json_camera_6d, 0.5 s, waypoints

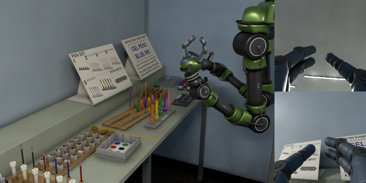R 328 -231 1994, -87 -50 3, 18 -27 95, 16, tips 0 -17 146, 12 16 147, -12 16 147. L 255 -218 1347, 18 -90 -40, -95 -26 14, 16, tips 0 17 145, 12 -16 146, -12 -16 147. Base. Camera 1545, 0 -95 -30
{"right": {"position": [0.328, -0.231, 1.994], "rotation": [0.465, -0.825, -0.322, 0.182, -0.267, 0.946], "gripper": 0.016, "thumb": [0.000, -0.017, 0.146], "index": [0.012, 0.016, 0.147], "middle": [-0.012, 0.016, 0.147]}, "left": {"position": [0.255, -0.218, 1.347], "rotation": [0.235, -0.359, 0.903, -0.954, -0.261, 0.144], "gripper": 0.016, "thumb": [0.000, 0.017, 0.145], "index": [0.012, -0.016, 0.146], "middle": [-0.012, -0.016, 0.147]}, "base": [0.000, 0.000, 0.000]}

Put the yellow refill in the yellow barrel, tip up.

{"right": {"position": [0.297, -0.208, 1.989], "rotation": [0.386, -0.881, -0.275, 0.169, -0.225, 0.960], "gripper": 0.014, "thumb": [0.000, -0.016, 0.146], "index": [0.012, 0.015, 0.147], "middle": [-0.012, 0.015, 0.147]}, "left": {"position": [0.256, -0.219, 1.348], "rotation": [0.235, -0.357, 0.904, -0.954, -0.263, 0.145], "gripper": 0.016, "thumb": [0.000, 0.017, 0.145], "index": [0.012, -0.016, 0.146], "middle": [-0.012, -0.016, 0.147]}, "base": [0.000, 0.000, 0.000]}
